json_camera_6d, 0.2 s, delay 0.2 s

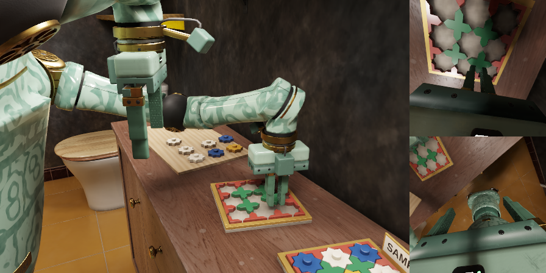R -82 -4 488, 3 93 36, -4 36 -93, 110. L 149 131 692, 3 93 36, 99 -8 13, 13. Base. Camera 1169, -3 -93 -36
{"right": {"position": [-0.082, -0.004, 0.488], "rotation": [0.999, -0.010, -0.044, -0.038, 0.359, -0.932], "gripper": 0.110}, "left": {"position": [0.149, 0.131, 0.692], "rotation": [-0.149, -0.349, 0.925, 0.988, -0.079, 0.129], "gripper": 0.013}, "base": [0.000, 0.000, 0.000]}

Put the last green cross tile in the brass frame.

{"right": {"position": [-0.082, -0.005, 0.488], "rotation": [0.999, -0.010, -0.045, -0.038, 0.360, -0.932], "gripper": 0.110}, "left": {"position": [0.148, 0.133, 0.693], "rotation": [-0.148, -0.348, 0.926, 0.989, -0.079, 0.128], "gripper": 0.000}, "base": [0.000, 0.000, 0.000]}
